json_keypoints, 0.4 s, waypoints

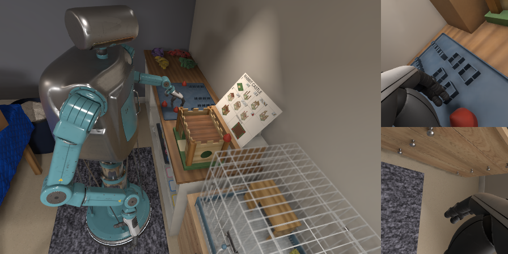R 156 -361 732, -53 -18 -83, 74 -57 -35, 96, tips 15 -12 123, 21 106 124, 4 106 125. L 333 564 861, 0 0 -100, -96 -27 0, 55, tips 15 -12 124, 21 -82 126, 4 -82 125. Base. Camera 320 -733 1774, 9 75 -65, 99 1 15
{"right": {"points": [219.4, -339.3, 831.4, 112.7, -327.6, 752.4, 198.6, -394.1, 711.7], "thumb": [15.1, -12.0, 123.1], "index": [21.2, 105.6, 124.3], "middle": [4.1, 106.3, 125.3]}, "left": {"points": [333.5, 563.5, 981.2, 296.9, 553.5, 861.3, 369.2, 573.8, 861.1], "thumb": [15.1, -11.6, 124.3], "index": [20.9, -81.6, 125.5], "middle": [3.7, -82.1, 125.1]}, "base": [0.0, 0.0, 0.000]}

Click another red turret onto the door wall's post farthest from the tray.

{"right": {"points": [219.4, -339.2, 831.4, 112.6, -327.6, 752.5, 198.5, -394.0, 711.7], "thumb": [15.0, -12.0, 123.1], "middle": [4.0, 106.3, 125.3]}, "left": {"points": [334.2, 564.0, 941.0, 297.9, 554.1, 821.0, 370.1, 574.4, 820.9], "thumb": [14.8, -11.1, 124.3], "index": [20.9, -81.7, 125.6], "middle": [3.7, -82.0, 125.1]}, "base": [0.1, 0.0, 0.000]}
